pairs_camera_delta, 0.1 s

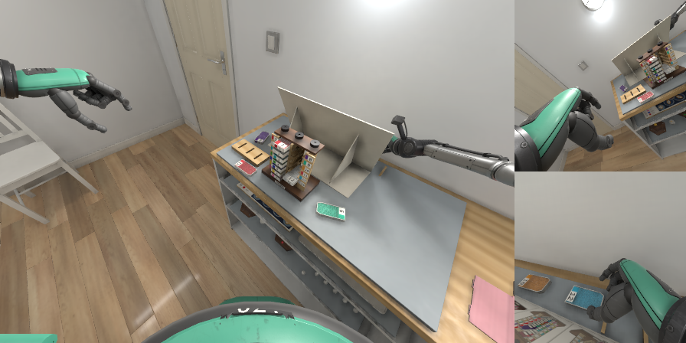R 471 -105 734, -45 17 88, 71 -52 47, 37, tips 15 11 124, 15 82 125, 7 44 74, -10 41 66, -22 39 60. L -338 -130 404, 22 44 87, -61 76 -23, 39, tips 15 -10 124, 15 -84 125, 6 -44 74, -10 -40 66, -21 -39 59. Base. Head 0 45. Camera 544, 0 -68 -74

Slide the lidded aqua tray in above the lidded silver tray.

R: position x=+0 y=+0 z=+0 rotation rx=+0.0 ry=+0.1 rz=-0.1 grip=-1 thumb thumb_x=+0 thumb_y=+0 thumb_z=+0 index index_x=+1 index_y=+0 index_z=+0 middle middle_x=+0 middle_y=+0 middle_z=+0 ring ring_x=+0 ring_y=+0 ring_z=+0 little little_x=+0 little_y=+0 little_z=-1 | L: thumb thumb_x=+0 thumb_y=+0 thumb_z=+0 middle middle_x=+0 middle_y=+0 middle_z=-1 ring ring_x=+0 ring_y=+0 ring_z=+0 little little_x=+1 little_y=+0 little_z=-1
